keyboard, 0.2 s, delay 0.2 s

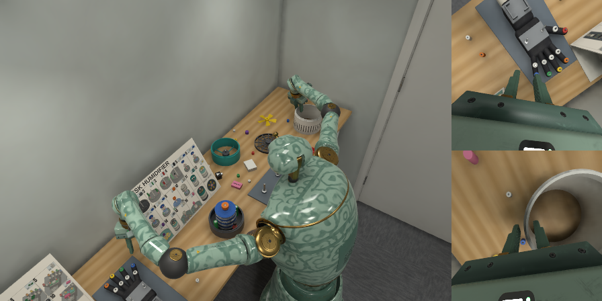R 372 1164 1543, 22 96 16, 62 -1 -79, 28. L -401 1086 607, 2 94 -34, -100 -1 -8, 28. Base. Camera 1251, -4 69 72, 100 6 0

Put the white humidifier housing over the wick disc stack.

R> x28
